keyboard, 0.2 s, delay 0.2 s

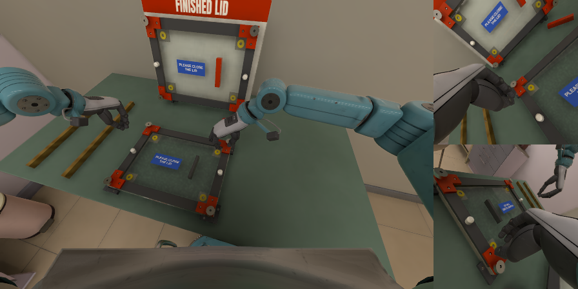R 27 415 290, -1 100 7, -100 0 -5, 20, tips 15 30 125, 24 64 126, 6 65 125. L -320 365 332, 0 100 -1, -31 -1 -95, 0, tips 16 -42 124, 23 -52 125, 7 -50 125. Base. Head 0 55. Camera 500, 0 82 57, 100 0 0

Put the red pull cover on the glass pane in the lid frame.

R> d7 f1 w42 i2 q6 j1 z7
